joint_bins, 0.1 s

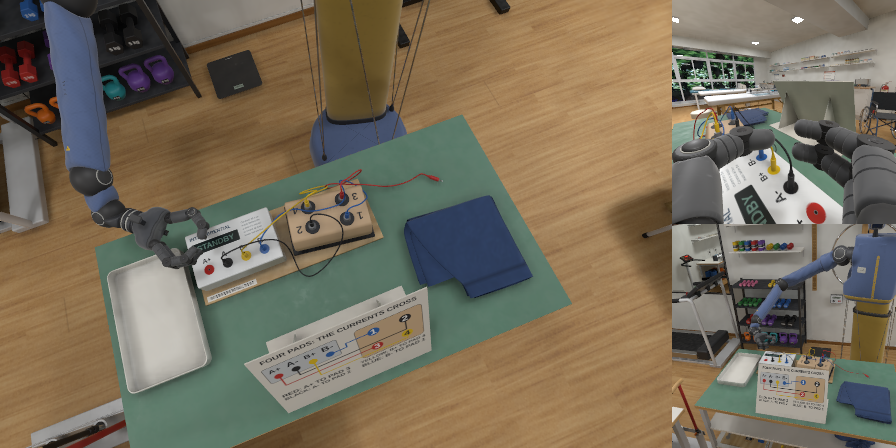R joints 28 63 -49 70 -17 65 139, 786 -506 204, 41 91 -1, 91 -41 -7, 21, tips 0 -22 158, 15 21 160, -15 21 160. Torso joints 933. Base. Camera 1032 -166 1047, -30 0 -95, 9 100 -3

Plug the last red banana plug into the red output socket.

134 134 121 141 130 120 125 35 128 128 128 128 128 128 128 128 128 128 128 128 128
